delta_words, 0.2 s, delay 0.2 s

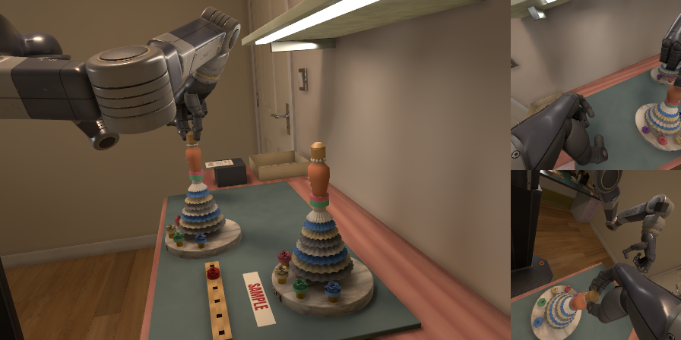R -153 130 803, 0 100 -1, -68 1 74, 17, tips 15 31 124, 24 63 126, 7 63 125, -10 40 61, -21 39 55. L -210 143 1018, 6 94 -34, -98 0 -19, 22, tips 17 -21 107, 17 -72 108, 6 -44 74, -10 -40 66, -21 -39 60. Base. Camera 1245, -2 27 96, 100 7 0

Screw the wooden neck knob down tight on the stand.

R left 1 up 1 near 1 cw 48 close 14t502514496i499493498m500493497r500500497l500501497 L right 0 open 1t500500500i500500500m500500500r500500500l500500500 B500500500
